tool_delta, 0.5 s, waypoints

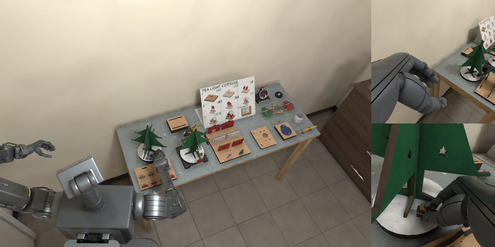R -123 1589 899, -46 86 22, 36 -5 93, 0, tips 13 34 105, 15 47 106, 5 38 52, -9 36 47, -18 35 43. L -594 1217 695, 64 76 -6, -9 0 -100, 27, tips 13 -20 105, 18 -59 106, 4 -59 105, -10 -59 102, -23 -61 92. Base. Camera 2436, 4 80 59, 100 -5 0

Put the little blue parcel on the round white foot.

R501502501506499503500t503511496i501489496m500500500r500499500l500500500 L500500500500500500501t500500500i500499499m500500500r500501500l500500500
